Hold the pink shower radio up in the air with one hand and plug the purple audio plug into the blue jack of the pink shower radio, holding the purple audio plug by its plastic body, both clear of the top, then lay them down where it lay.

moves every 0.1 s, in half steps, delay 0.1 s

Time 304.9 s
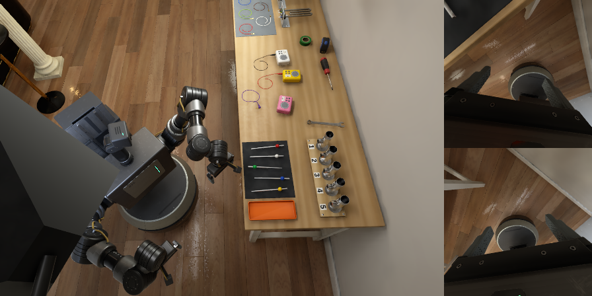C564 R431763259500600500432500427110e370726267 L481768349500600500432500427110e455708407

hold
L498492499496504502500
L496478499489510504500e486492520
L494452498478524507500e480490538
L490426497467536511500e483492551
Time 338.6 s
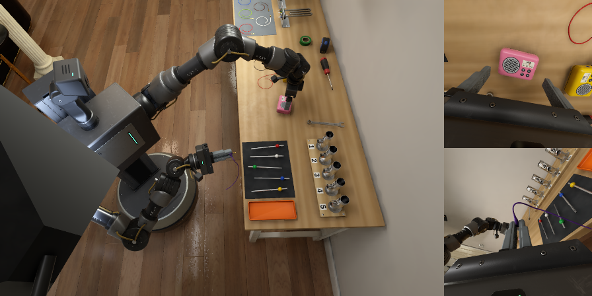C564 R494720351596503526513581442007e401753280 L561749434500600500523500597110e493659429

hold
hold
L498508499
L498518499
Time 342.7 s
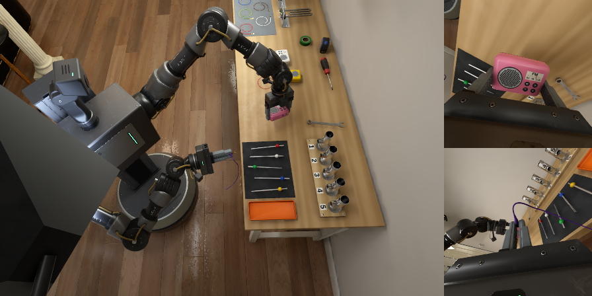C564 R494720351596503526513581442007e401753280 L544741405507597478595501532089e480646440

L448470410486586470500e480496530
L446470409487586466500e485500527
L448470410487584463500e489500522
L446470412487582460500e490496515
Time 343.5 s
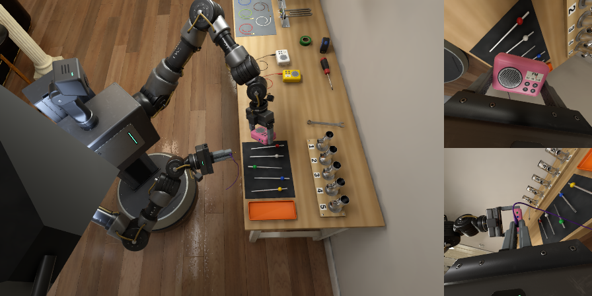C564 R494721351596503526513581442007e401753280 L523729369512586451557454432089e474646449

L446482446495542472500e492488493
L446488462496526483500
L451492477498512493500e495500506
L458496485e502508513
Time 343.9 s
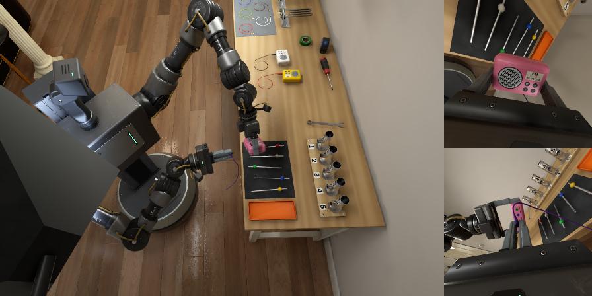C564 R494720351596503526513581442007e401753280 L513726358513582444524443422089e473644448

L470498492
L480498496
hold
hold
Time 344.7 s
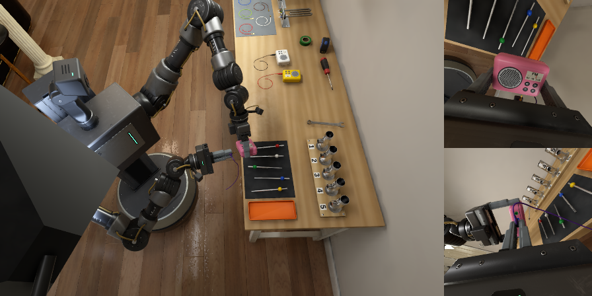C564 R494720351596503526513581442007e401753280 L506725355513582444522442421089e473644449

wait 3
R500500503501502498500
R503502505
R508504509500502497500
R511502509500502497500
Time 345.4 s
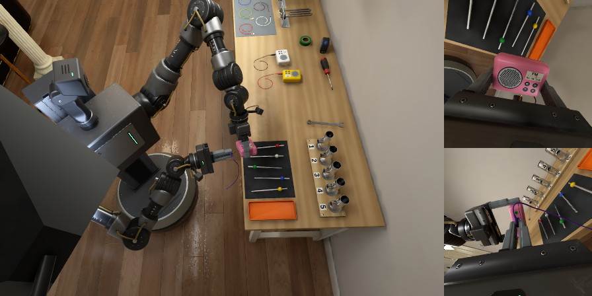C564 R494721352597503526513581442007e401753281 L506725355513582444522442421089e473644449

R510502506
R510500503
R511500502
R513500503
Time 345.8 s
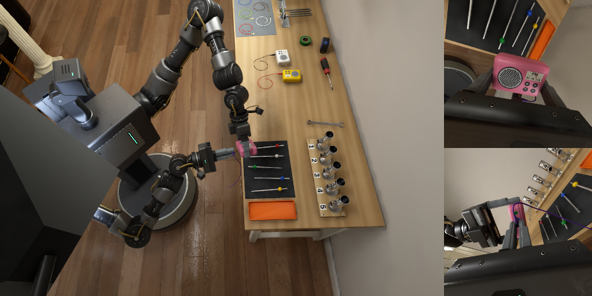C564 R497721353597502525513581442007e402753282 L506725355513582444522442421089e473644449

R515500505e509490505
R517498504
R519498506
R519500506
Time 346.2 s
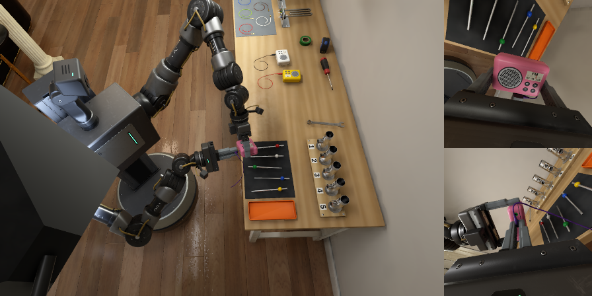C564 R499721354597502525513581442007e403752283 L507725356513582444522442422089e473645449

R519500506 L491500498
R517500504
hold
L488498495499504502500
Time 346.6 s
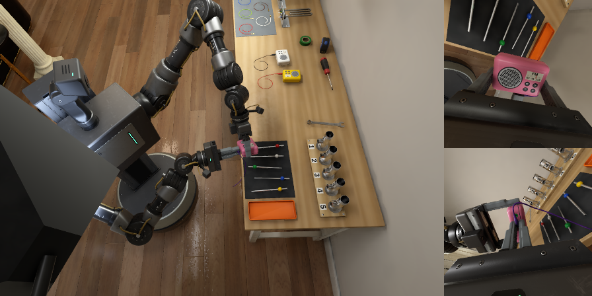C564 R501721355597502525513581442007e404751285 L507725356514582444523442422089e473644449

R501498498
R494498498
R491500498
R491500498
R493500499
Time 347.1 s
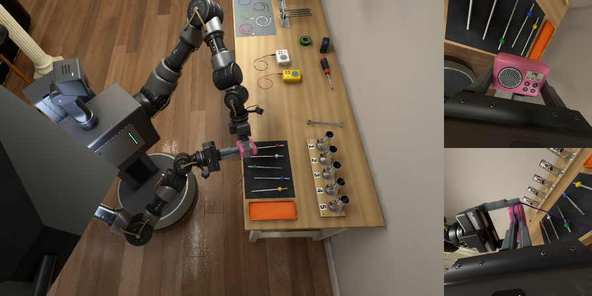C564 R500721354597502525513581442007e403752284 L506725355513581443522442422089e473645449

L500500500
hold
hold
R496498499500500500523
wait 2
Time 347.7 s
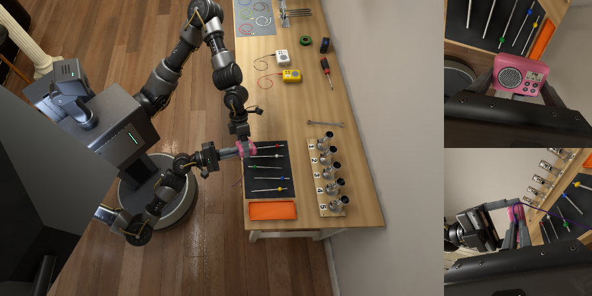C564 R500721354597502525513580442007e403752284 L506725355512581443521442421089e473645449

hold
hold
R500500500
hold
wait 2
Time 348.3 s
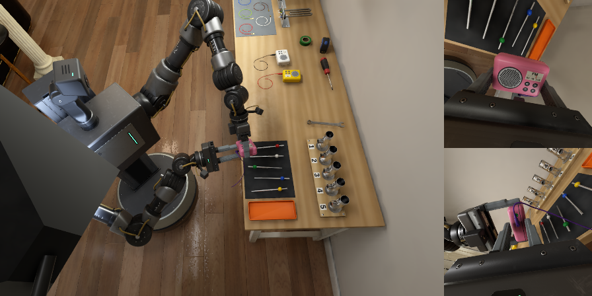C564 R499721354597502525513580442030e403752284 L506725355513581443522442421089e473645449

R493498499
R487498497500500500530
R475500492 L502496501
R466500487e487506478 L506494502
R452498482e479508469 L513486509500498500500
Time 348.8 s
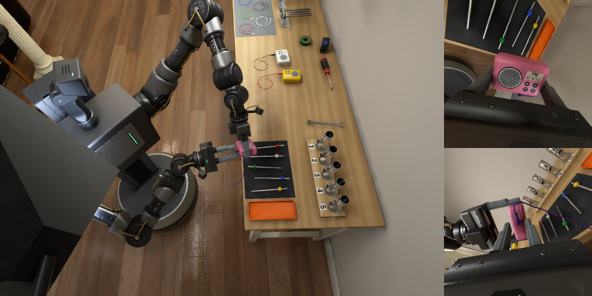C564 R497721353597502525513580442030e402753283 L506725355513581443522442421089e473645449

R444498476e475510465 L518478516500492500500
R446498474e473514467 L515460531499482502500
R453498475e476512469 L506446548499472504500
R467496483 L496432563498460506500e443492557
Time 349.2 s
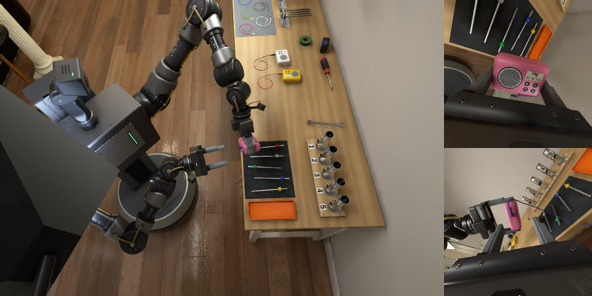C564 R487721349597502525513581442060e398755276 L509721359515581444527442423089e471644452

R482498490 L494428571499452507500e441496557
R493500496 L510438572501446511500e449494541
L535454570502442513500e473496519
L567476560504436517500e501492490
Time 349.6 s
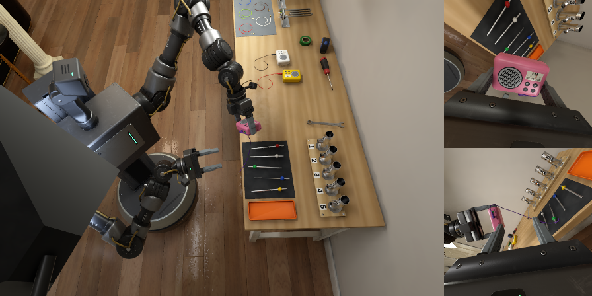C564 R482721347597502525513580442060e395756273 L510707374528582451555444438089e459643463

L591494554504434520500e517484465
L607506550503432518500e533488449
L613506549503430515500e545496444
L613508549502430513500e548498438
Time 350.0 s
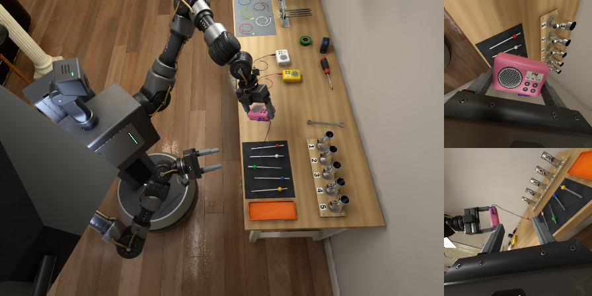C564 R483721346597502525513581442060e395756273 L525706383535587465580453464089e462641458

L616506549502428510500e553504432
L614508548500430506500e556512432
L613508549500428503500e557514425
L612510551500428500500
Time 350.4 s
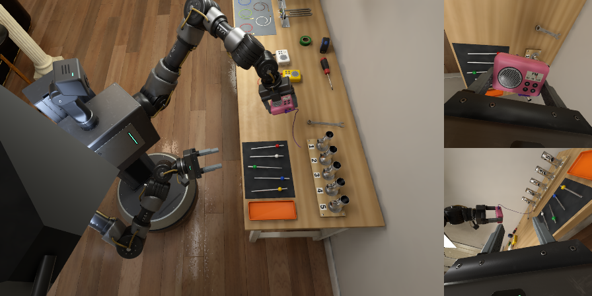C564 R483721347597502525513581442060e395756273 L548707393540590484592460505089e472642446

L603516546500430497500
L584534540495436496500
L561556534491442498500
L533582529487448497500
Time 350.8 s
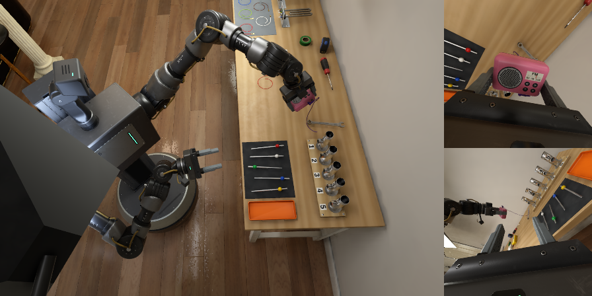C564 R483721346597502525513581442060e395756273 L567711402543590502579461547089e482646431

L512602523484452500500
L495612525482456508500
L488610532483458520500
L479608543481458534500
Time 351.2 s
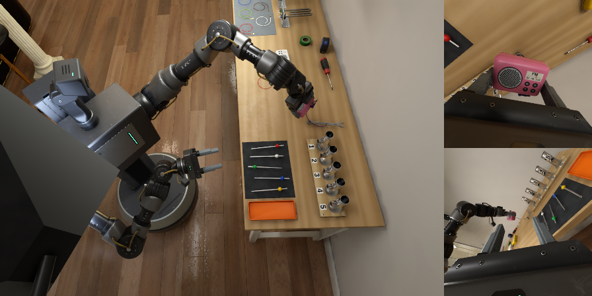C564 R483721347597502525513581442060e395756273 L571732408538592507557471577089e492659433

L474604552484458544500
L472590557485460545500
L472574557487466539500
L475556557491474526500
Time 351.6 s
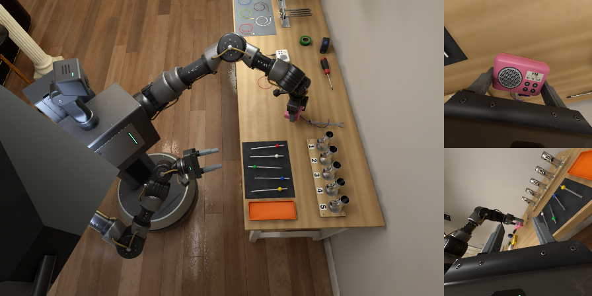C564 R483721347597502525513581442060e395756273 L566752418510600503538494592089e499671431

L476542559495480515500
L480528551499486504500
L484520544500490500500
L488514532500494500500
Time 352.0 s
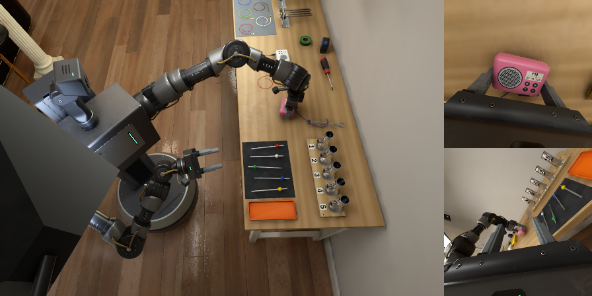C564 R483721347597502525513580442060e395756273 L562760429500600500526500597089e499676438

L492510522
L495506512
L496502507
L497500503
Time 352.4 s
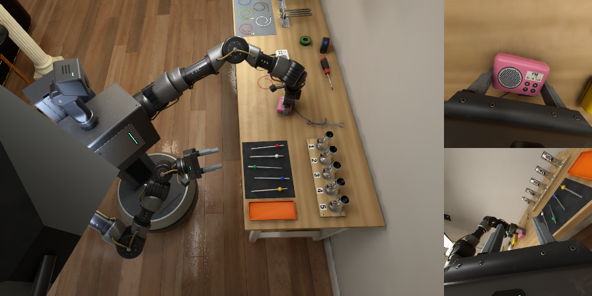C564 R483721347597502525513581442060e395756273 L561763433500600500524500597089e499677440

hold
hold
L500500500500498500521
hold
hold
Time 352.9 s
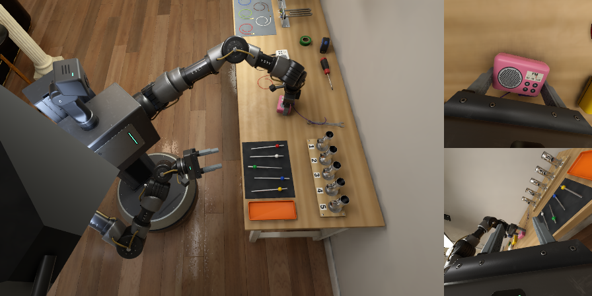C564 R483721347597502525513581442060e395756273 L560763433500600500524500597089e499677440

hold
hold
L498488499
L498472499
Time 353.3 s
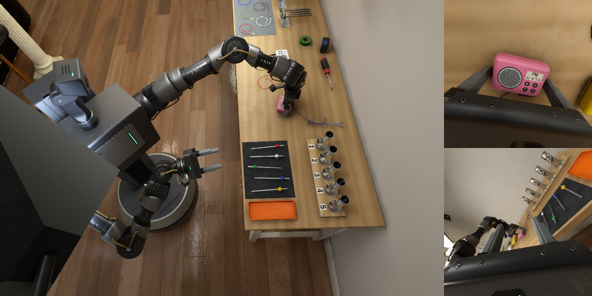C564 R483721347597502525513581442060e395756273 L560763433500600500523500597110e499677440

L500448500
L500426500
L500412500
L498408499
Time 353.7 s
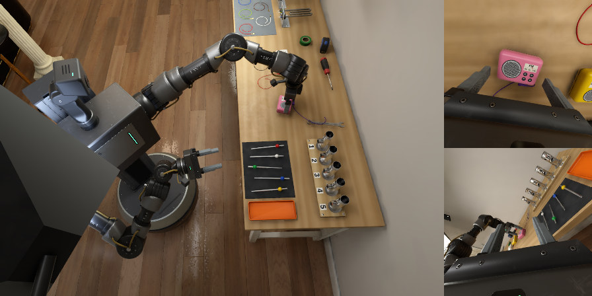C564 R483721347597502525513581442060e395756273 L561752433500600500523500597110e497672439

L498424499
L498446499
L500474500
hold
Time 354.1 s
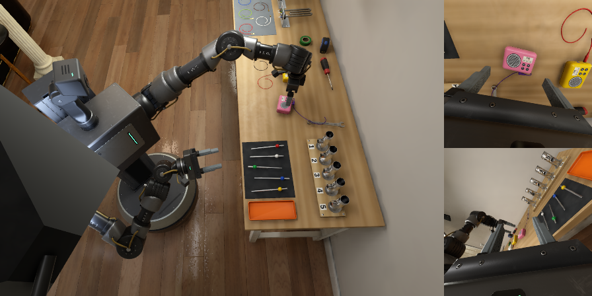C564 R483721347597502525513581442060e395756273 L560738433500600500523500597110e495664433

hold
hold
hold
hold
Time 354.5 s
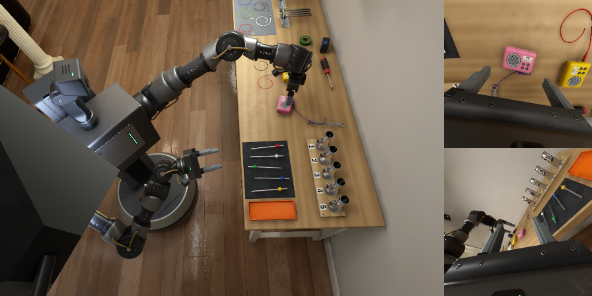C564 R483721347597502525513581442060e395756273 L560738433500600500523500597110e495664433

hold
hold
hold
hold
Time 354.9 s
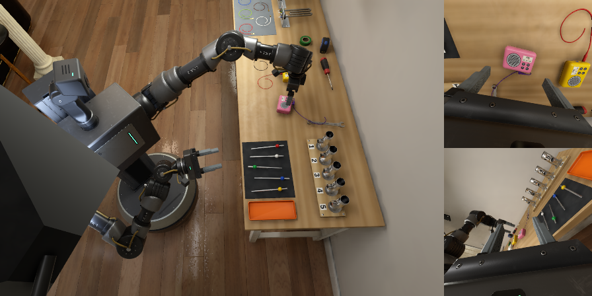C564 R483721347597502525513581442060e395756273 L560738433500600500523500597110e495664433

hold
